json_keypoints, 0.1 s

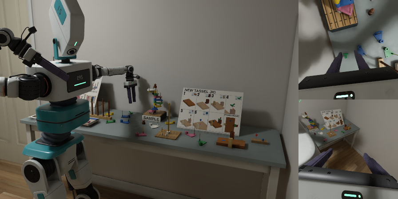R 217 -214 1269, 61 52 -60, 66 -75 3, 128. L 104 780 918, 12 -3 -99, -14 -99 1, 50. Base. Camera 913 -1126 1435, -32 92 -24, 94 33 1
{"right": {"points": [143.8, -275.8, 1341.6, 167.9, -158.3, 1267.5, 265.9, -269.2, 1271.3]}, "left": {"points": [89.9, 783.3, 1036.8, 99.5, 745.2, 918.2, 109.4, 814.2, 917.3]}, "base": [0.0, 0.0, 0.000]}

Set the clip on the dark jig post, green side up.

{"right": {"points": [144.0, -276.0, 1341.5, 168.2, -158.6, 1267.4, 266.0, -269.6, 1271.2]}, "left": {"points": [80.1, 797.5, 1002.2, 84.8, 760.4, 883.0, 98.4, 828.9, 882.6]}}
